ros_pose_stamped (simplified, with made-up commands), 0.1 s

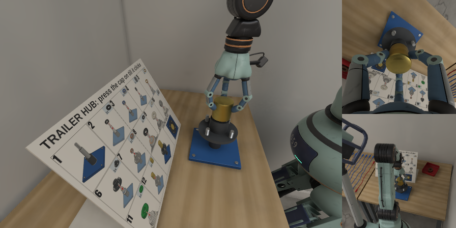R 344 53 178, 1 0 -100, 0 100 0, 48, tips 0 -32 145, 26 16 145, -29 17 146. Base. Camera 412 484 418, 17 -81 -56, -98 -21 1
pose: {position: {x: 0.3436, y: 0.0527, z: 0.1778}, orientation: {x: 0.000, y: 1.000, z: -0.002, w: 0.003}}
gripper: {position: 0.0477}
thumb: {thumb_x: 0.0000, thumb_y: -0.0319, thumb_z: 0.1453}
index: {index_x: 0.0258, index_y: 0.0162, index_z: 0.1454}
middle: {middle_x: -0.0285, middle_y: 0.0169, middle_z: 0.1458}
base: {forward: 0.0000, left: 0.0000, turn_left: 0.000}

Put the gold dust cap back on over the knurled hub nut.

pose: {position: {x: 0.3436, y: 0.0527, z: 0.1759}, orientation: {x: 0.000, y: 1.000, z: -0.002, w: 0.004}}
gripper: {position: 0.0328}
thumb: {thumb_x: 0.0000, thumb_y: 0.0075, thumb_z: 0.1225}
index: {index_x: -0.0192, index_y: -0.0095, index_z: 0.1094}
middle: {middle_x: 0.0179, middle_y: -0.0117, middle_z: 0.1088}
base: {forward: -0.0002, left: -0.0001, turn_left: 0.000}
